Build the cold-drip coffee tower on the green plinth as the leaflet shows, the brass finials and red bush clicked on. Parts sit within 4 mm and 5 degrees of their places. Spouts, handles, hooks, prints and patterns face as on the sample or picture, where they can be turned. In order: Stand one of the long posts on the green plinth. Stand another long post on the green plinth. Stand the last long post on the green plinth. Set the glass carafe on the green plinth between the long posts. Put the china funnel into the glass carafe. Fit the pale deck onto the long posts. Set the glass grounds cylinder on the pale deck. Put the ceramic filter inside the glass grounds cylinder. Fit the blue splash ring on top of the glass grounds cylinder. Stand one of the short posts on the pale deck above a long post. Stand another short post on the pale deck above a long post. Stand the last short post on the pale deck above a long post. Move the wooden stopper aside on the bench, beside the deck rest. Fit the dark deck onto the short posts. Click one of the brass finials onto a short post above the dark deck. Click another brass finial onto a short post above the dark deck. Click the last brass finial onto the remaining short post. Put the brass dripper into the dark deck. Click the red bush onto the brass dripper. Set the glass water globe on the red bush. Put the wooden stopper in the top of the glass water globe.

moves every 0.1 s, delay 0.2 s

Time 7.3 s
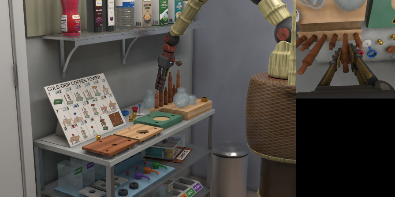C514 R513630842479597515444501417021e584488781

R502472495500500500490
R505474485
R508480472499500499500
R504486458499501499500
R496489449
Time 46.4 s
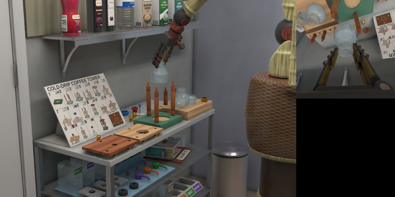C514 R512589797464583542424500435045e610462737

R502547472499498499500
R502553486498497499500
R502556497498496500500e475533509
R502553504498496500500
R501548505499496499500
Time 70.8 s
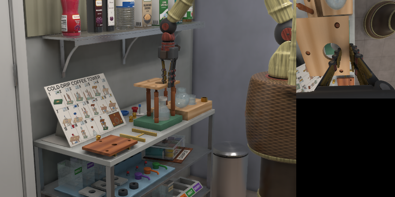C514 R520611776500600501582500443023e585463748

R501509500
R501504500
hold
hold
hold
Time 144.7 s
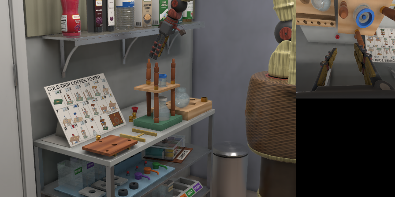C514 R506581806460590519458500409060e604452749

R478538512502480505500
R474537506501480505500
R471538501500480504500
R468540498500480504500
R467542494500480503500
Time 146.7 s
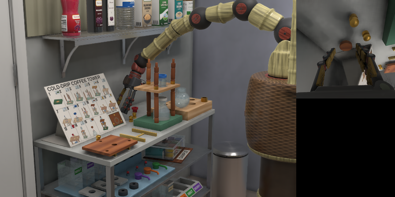C514 R460652805460587471559501419066e562532777

R500501498
R498505496
R495511494
R493514494
R494513494
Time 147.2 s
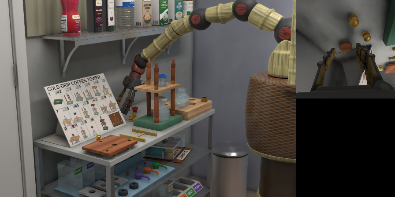C514 R460653805460587471559500419066e562533777

R496509496500500501473
R499503498
R501500499
R501498499500500500500
hold
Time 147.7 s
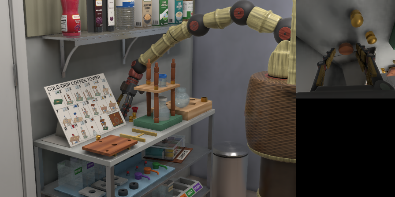C514 R457659803460587471559500419066e560540776

hold
hold
R502498500
hold
hold
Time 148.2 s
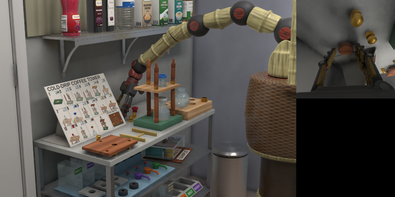C514 R456660802460587471559500419059e560540776

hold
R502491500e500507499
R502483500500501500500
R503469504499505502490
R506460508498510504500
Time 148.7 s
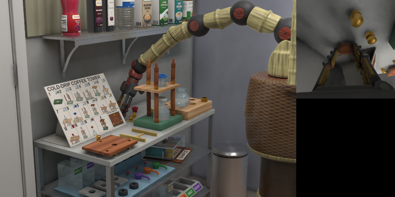C514 R457659803460587471559500419047e560540776

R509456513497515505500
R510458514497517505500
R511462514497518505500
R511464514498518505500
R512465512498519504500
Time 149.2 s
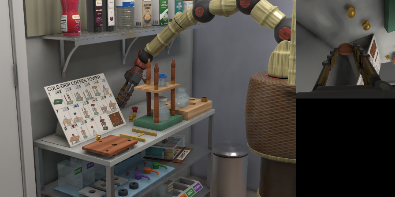C514 R459641807449583477542501409047e567521776

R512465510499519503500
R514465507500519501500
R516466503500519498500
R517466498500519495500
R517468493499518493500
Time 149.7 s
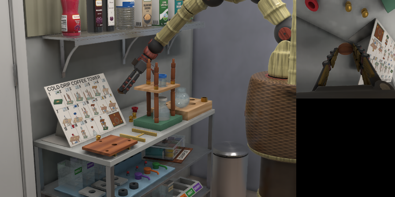C514 R465624813438579494510501401047e576503771

R516472486499516490500
R514478480498514488500
R509485475497513488500
R504492470497513488500
R496500466497513490500
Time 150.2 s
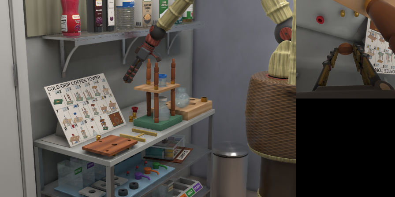C514 R472609809449586510480500402046e578481762

R487509461498514492500
R480520459499515496500
R475527460500515499500
R478533462501514502500
R483537465502514504500
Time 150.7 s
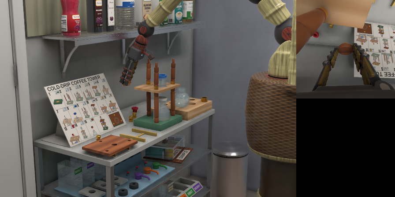C514 R468612791466592517457500410046e569479751

R492540468503514505500
R502544470503515505500
R512546473503514505500
R519546477503514504500
R523543480502513503500
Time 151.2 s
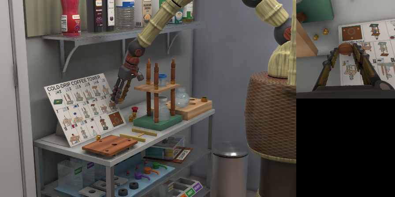C514 R460632773467590528436501423046e558495739

R525541483502511503500
R521533487502509503500
R515522491502506502500
R508510495501504501500
R505504498
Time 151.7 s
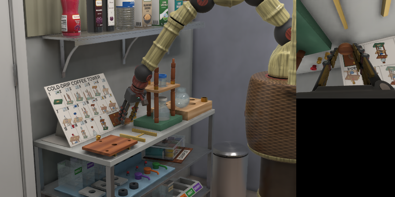C514 R470654763469587539422500438046e558511729

hold
hold
hold
hold
R501499500
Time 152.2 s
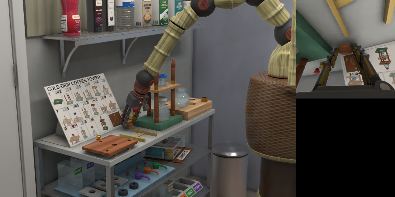C514 R472657762470586541420500441046e558514728

R501501500
R502502500
R502502500
R502501500
hold
hold
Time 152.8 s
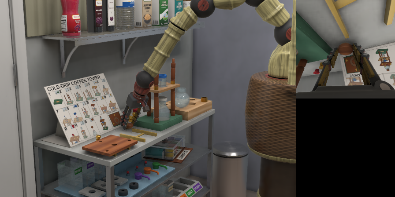C514 R472659762470586541420500441046e558515728

hold
R501499501500500500519
Re493501502
hold
R502498500
hold
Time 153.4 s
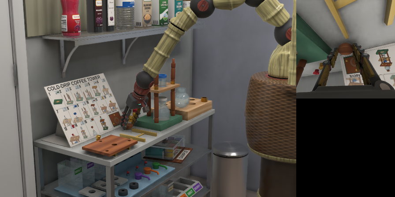C514 R472659762470586541420500440046e558515728

hold
hold
hold
hold
hold
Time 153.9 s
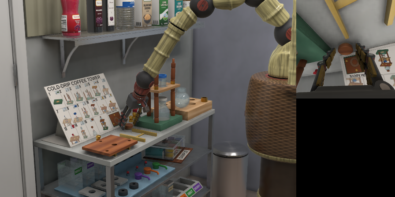C514 R472659762470586541420500441065e557515728

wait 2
R504493497
R505485493500499500500
R503474484498495499500
R499468476497491498500
R492469471496486496500
R487475469496482495500
R483480470495480495500
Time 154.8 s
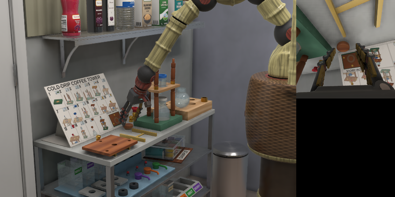C514 R473651756468587537424500436065e560507726

R484484472495480495485
R486486474496480495500
R487487475497479496500
R488489475498479497500
R489491476498479498500
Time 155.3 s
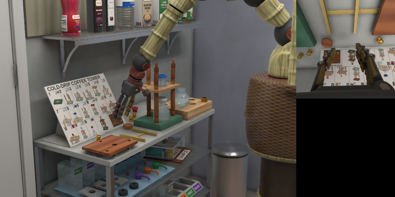C514 R465642741467592520448501414065e556496724

R491492477499479498500
R493493477499479498500
R495495477499479499500
R497496478499479500500
R498497478500479501500
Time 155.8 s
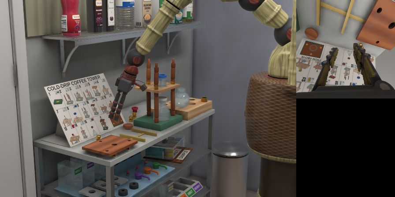C514 R459638729467594507483501402050e554493723

R500499478500479502500
R502501478499479503500
R503501478499479504500
R505501478498480505500
R507503477498480505500
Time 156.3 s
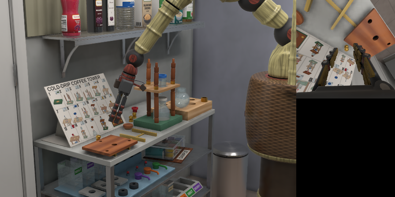C514 R458638717465594494519501402050e553494721

R509506476497480506500
R510507475496480507500
R512508476495480507500
R514509476494481508500
R515511475493481508500
